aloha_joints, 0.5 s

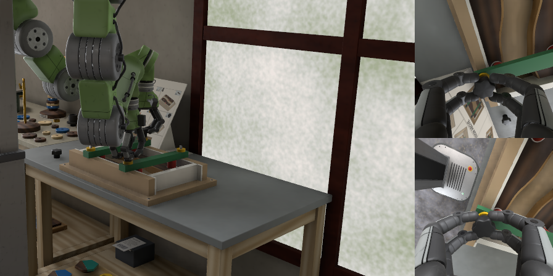R joints -40 -8 15 106 118 149 135, 335 12 881, 0 -1 -100, 92 40 0, 13, tips 18 -15 128, 18 14 129, -18 15 129, -18 -14 128. L joints -1 19 8 80 128 137 110, 548 193 888, 0 0 -100, -95 31 0, 15, tips 18 16 129, 18 -15 129, -18 -15 129, -18 16 129. Torso joints 790. Base. Camera -623 -1185 1333, 71 66 -24, 69 -73 4
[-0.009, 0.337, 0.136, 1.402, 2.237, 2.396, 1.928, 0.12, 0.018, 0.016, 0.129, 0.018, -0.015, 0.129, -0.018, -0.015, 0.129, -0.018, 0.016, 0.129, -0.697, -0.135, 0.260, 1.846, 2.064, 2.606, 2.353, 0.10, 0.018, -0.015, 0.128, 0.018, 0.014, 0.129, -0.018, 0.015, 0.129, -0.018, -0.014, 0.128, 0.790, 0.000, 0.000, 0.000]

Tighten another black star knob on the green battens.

[-0.010, 0.282, 0.256, 1.323, 2.250, 2.375, 0.725, 0.00, 0.018, 0.010, 0.125, 0.018, -0.005, 0.124, -0.018, -0.005, 0.124, -0.018, 0.005, 0.124, -0.697, -0.134, 0.259, 1.847, 2.061, 2.609, 2.367, 0.00, 0.019, -0.008, 0.125, 0.019, 0.006, 0.124, -0.017, 0.004, 0.124, -0.017, -0.005, 0.123, 0.790, 0.000, 0.000, 0.000]
